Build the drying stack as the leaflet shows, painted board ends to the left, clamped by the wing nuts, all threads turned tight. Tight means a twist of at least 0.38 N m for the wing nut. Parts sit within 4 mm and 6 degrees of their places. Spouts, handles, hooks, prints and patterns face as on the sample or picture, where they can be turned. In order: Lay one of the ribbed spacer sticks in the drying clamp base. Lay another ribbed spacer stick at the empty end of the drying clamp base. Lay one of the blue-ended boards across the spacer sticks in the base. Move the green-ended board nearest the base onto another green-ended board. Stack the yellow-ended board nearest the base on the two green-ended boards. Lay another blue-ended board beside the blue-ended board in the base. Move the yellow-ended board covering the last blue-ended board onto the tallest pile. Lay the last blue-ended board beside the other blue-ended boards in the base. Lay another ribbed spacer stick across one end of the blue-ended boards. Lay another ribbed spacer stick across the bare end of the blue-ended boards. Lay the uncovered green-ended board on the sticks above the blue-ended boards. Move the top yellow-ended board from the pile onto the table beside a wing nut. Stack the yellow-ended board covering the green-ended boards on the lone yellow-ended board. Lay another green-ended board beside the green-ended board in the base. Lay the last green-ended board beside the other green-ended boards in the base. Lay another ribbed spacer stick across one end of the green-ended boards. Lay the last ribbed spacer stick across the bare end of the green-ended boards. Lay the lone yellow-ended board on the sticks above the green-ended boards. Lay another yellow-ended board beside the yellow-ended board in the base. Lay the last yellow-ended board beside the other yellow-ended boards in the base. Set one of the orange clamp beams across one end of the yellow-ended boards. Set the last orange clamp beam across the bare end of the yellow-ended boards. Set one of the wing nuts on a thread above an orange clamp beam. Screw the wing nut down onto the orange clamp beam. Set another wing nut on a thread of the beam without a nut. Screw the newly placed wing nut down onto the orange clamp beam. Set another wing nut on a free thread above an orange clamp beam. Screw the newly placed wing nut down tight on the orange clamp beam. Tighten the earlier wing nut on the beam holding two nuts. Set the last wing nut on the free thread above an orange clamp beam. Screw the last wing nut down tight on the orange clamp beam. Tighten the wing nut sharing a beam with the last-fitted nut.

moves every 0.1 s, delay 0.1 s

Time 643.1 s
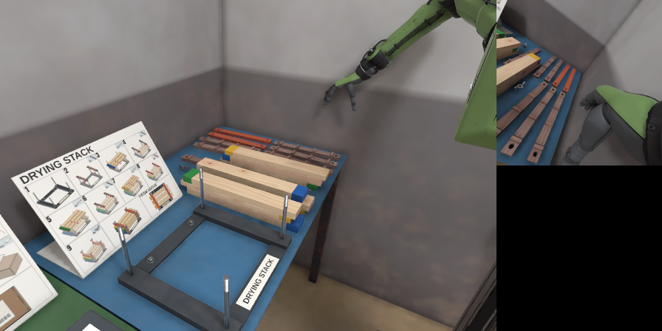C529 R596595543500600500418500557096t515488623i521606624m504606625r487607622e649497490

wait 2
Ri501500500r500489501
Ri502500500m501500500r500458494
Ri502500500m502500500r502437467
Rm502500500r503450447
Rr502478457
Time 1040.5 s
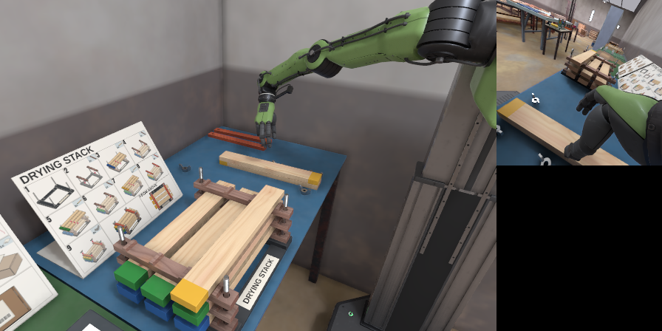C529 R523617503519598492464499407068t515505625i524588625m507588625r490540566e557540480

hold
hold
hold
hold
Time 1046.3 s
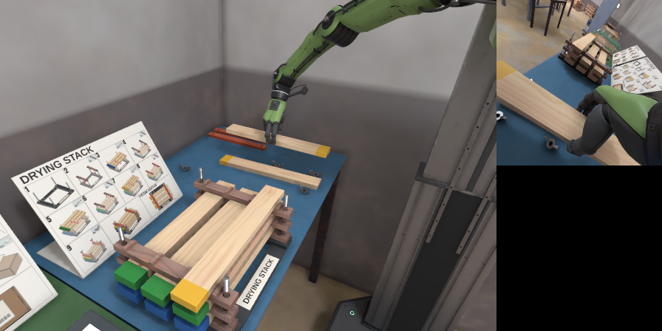C529 R531617511506599509450511414052t514512624i524579625m506579625r490542556e567518486

B503500444
R501499499 B503500455
B502500472
R499499498
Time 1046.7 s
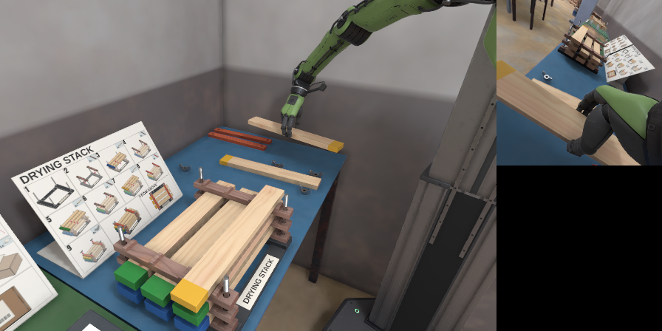C529 R548617527507599508438511423052t514512624i524579625m506579625r490542556e581518496

R497499498
hold
hold
hold
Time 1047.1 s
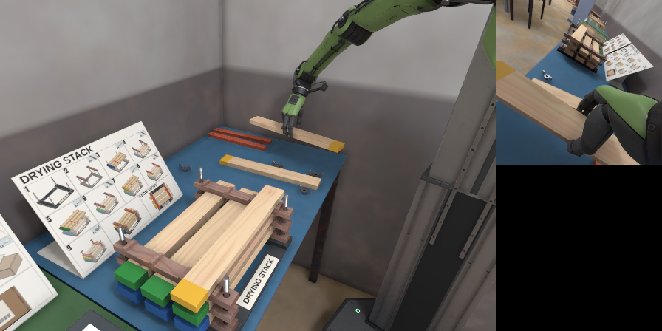C529 R548617527507599508437511423052t514512624i524579625m506579625r490542556e582518497

R498492501498501499500
R493485502496502498500
R485482502496505498500
R477483502497508498500
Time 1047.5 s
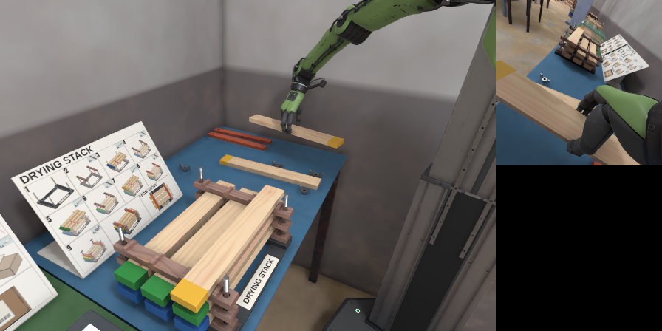C529 R546613527509600504436509424052t514512624i524579625m506579625r490542556e580518497

R467486501498513498500
R459489499499517499500
R453492497499518501500
R451495495500518503500
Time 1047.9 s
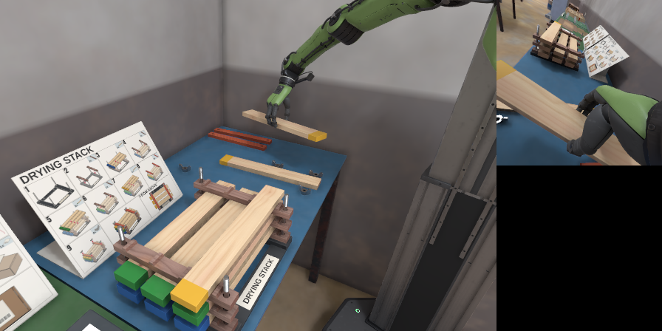C529 R531607527511599499421508439052t514512624i524579625m506579625r490542556e574518495

R450498492500518504500
R448499490500518506500
R448500488500518507500
R448500486500517508500
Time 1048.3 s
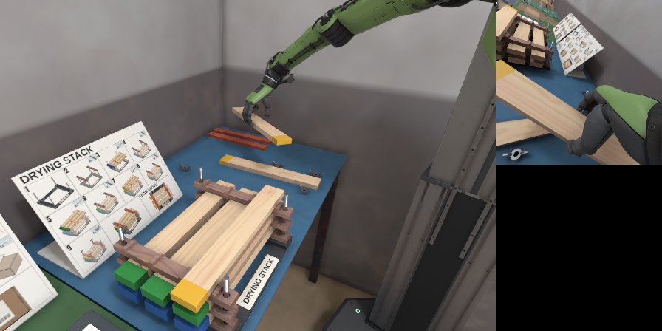C529 R509607524504600496407502462052t514512624i524579625m506579625r490542556e566519491

R449500483500516508500
R450499480500515509500
R452500477500515509500
R453500474500515510500
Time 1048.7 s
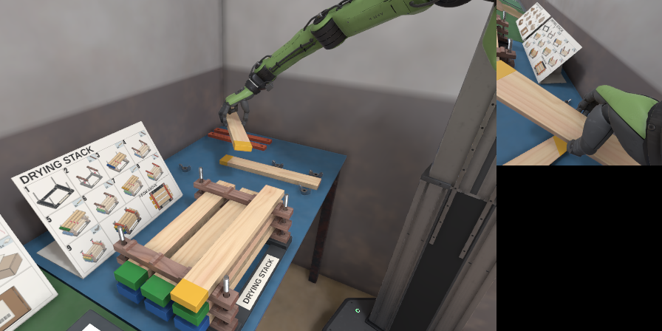C529 R486607517492600496401491485052t514512624i524579625m506579625r490542556e560520487

R454499471500514510500
R457497467500513510500
R461497463500512509500
R465496460501512508500
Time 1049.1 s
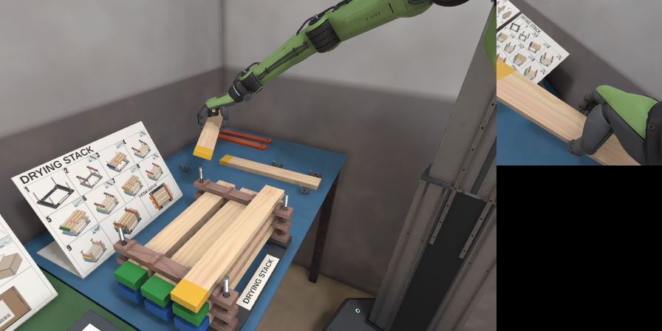C529 R466606504478597499403478506052t514512624i524579625m506579625r490542556e556522483

R470495457501511507500
R474494455501510506500
R480494453501510504500
R485493450501510503500
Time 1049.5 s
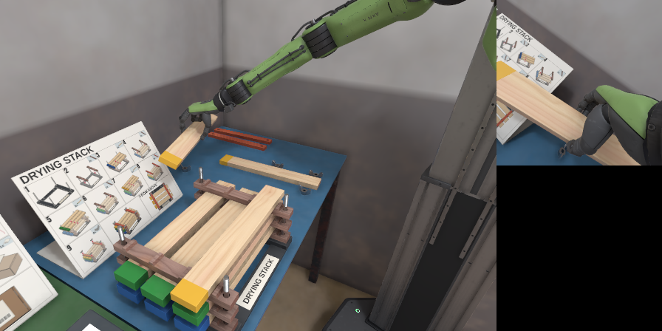C529 R454605488470595504407469520052t514512624i524579625m506579625r490542556e552525479

R490492448501509502500
R494491446501508500500
R499490446500507499500
R504489446500506498500
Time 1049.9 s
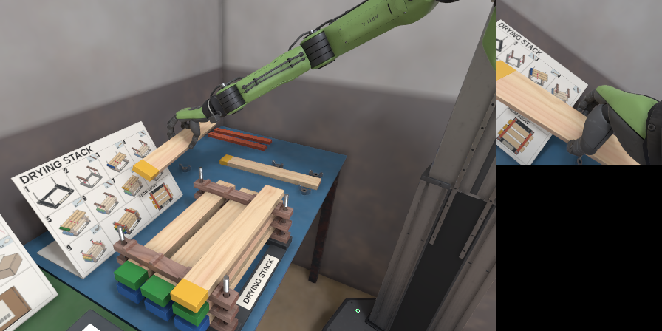C529 R449601463469594511412467533052t514512624i524579625m506579625r490542556e550532472

R508489447499505496500
R511488447499505495500
R514488448499504494500
R517488448498503493500
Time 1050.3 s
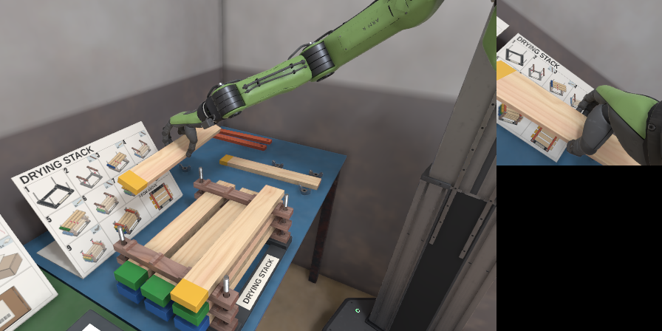C529 R451597443474596512413472540052t514512624i524579625m506579625r490542556e549539463

R520488450497503493500
R522487451497502492500
R523487452496502492500
R524488453496501491500
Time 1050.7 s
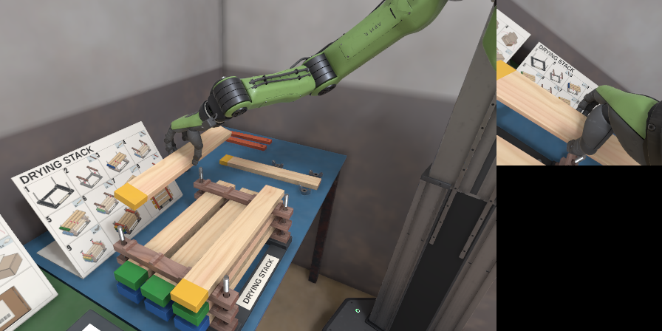C529 R461591419486599509412484545052t514512624i524579625m506579625r490542556e548545452

R526489453495501491500
R528489454495501491500
R528492457495501490500
R526496462495500491500
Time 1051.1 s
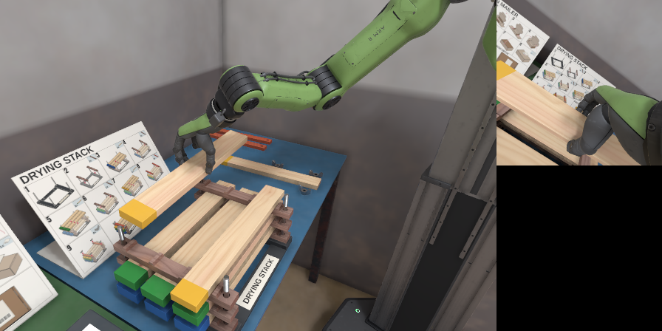C529 R472587399499600501412499547052t514512624i524579625m506579625r490542556e548551440

R518500473496500494500m501486497r500501500
R510503486497500497500
R504504495
hold
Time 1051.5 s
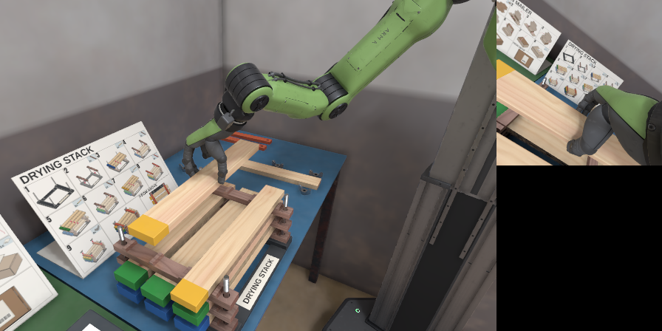C529 R479587389507600496412508547052t514512624i524579625m507580625r490543556e550554431

R500500500500500499500
hold
hold
hold
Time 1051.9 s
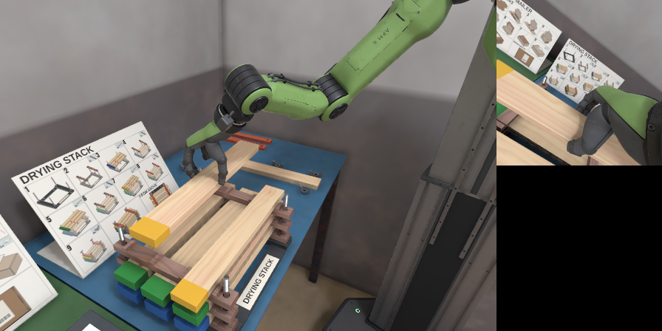C529 R479588389508600497412508547052t514512624i524579625m508580625r490543556e550554430

R500503500e500504500
R500511500e500512500
R501519500t503528495m499485497e500519500
R500525500e501522500
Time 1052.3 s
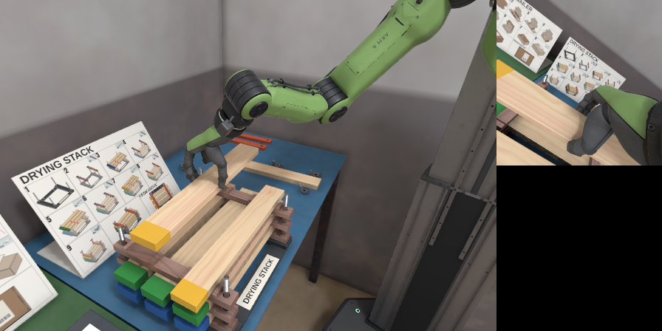C529 R479591389508600496412508547052t514512624i524579625m508580625r490543556e550556430

R500524500e501522500
R501521500e500521500
R501518499e500520500
R501517499e499520500
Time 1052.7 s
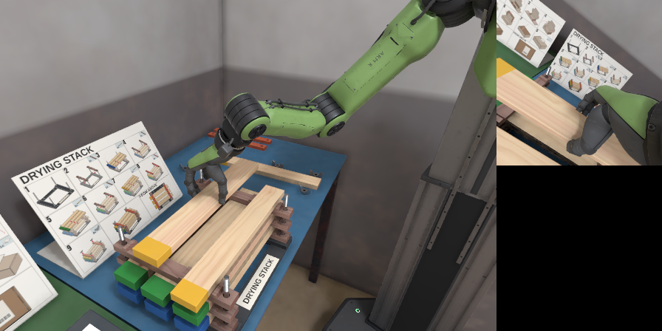C529 R479602389508600496412509547052t515512624i524579625m507579626r490543556e550566430

R500516499e499520500
R500512500e498518500
R500505500e498510500
hold
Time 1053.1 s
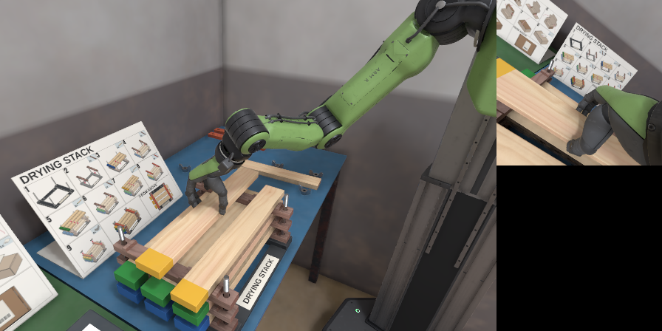C529 R479608389508600497412508547052t515512624i524579625m507579626r490543556e550574430

hold
Rt504529494m499485496
hold
R500501500
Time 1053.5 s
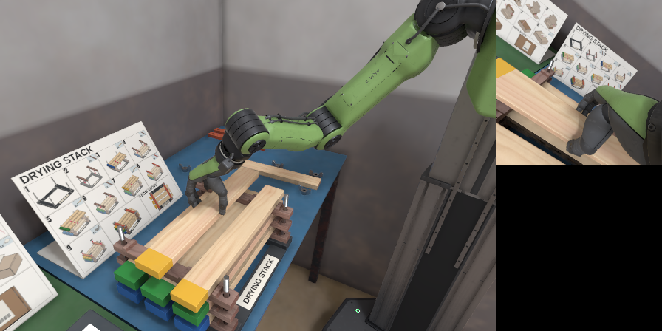C529 R479608389507600497412508547052t516512624i524579625m507579626r490543556e550574430

R501508499500501498500
R502514499
R501514499499501498500t501528494
R500512500
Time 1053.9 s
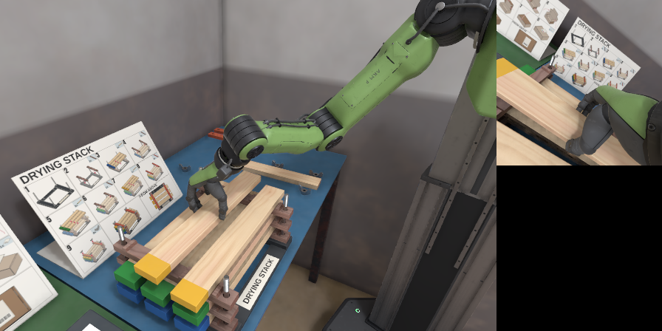C529 R480612389510599496413510548052t517512624i524579625m507579626r490543556e550575429

R500511500
R501511500500500499500
hold
R500501500500500500500
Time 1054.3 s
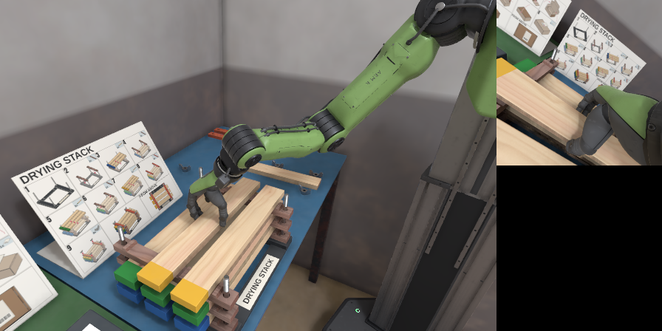C529 R479617389511599495413512548052t515512624i524579625m507579626r490543556e551576429

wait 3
R501501500t501520498i499489499m499490498
Rt500506500i500497500m500497500
Rt500499500i500501500m500501500
Rt500498500i500502500m500502500
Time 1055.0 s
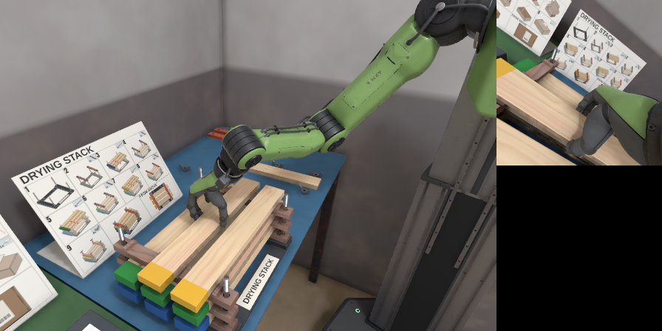C529 R479617389511599495413512548054t515511624i524580626m507580626r490543556e551576429

Rt500497500i500503500m500503500
R500500499t500496500i500504500m500504500
Rt500495500i500507500m500507500r500498504
Rt500497500i500505500r500497506
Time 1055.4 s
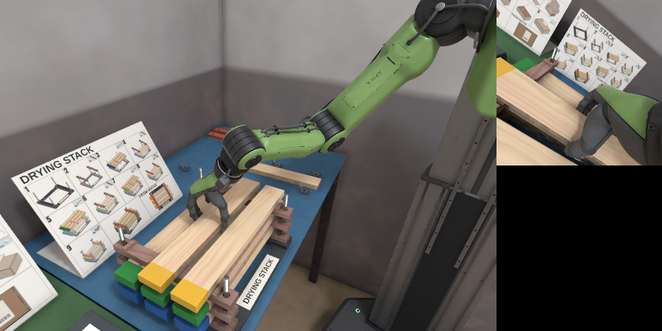C529 R480617389511599495413512548060t515508624i524583626m507583626r490543556e551576429

Rt500499500m500503499r500497507
Rr500499506
Rt500501500
hold
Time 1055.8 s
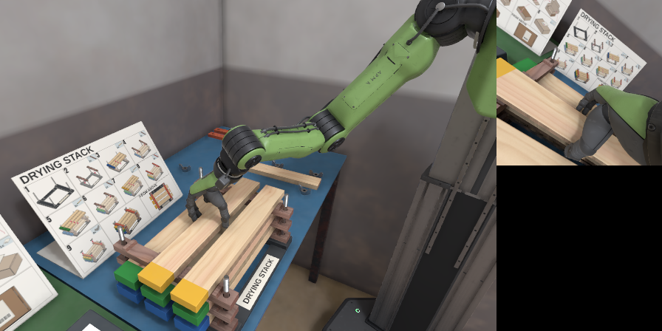C529 R480617389511599495413512548068t515505624i524588626m507588625r490540565e551576429

hold
R500492500
R500484500501500501500
R500480500501501501500
R501481501501502501500
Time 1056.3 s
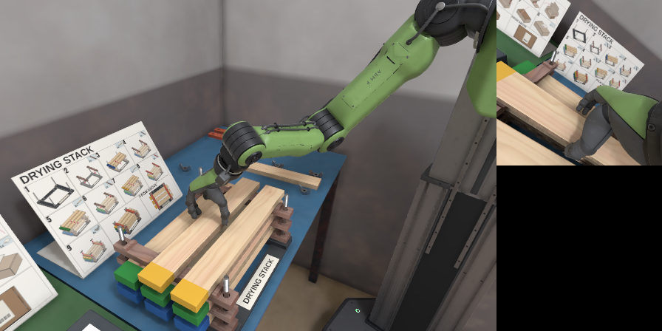C529 R479614389511599496413511548067t515506624i524588626m507588625r490540565e551575429

R503485504501504500500
R505490507501506500500
R506495511501509500500
R507500514501511499500
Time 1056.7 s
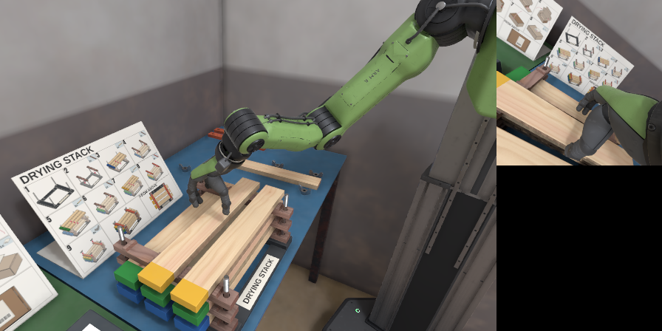C529 R481607391510599496416510553067t515506624i524588626m507588625r490540565e549574430

R506504515501511500500
R505505513501510500500
R503503508
hold
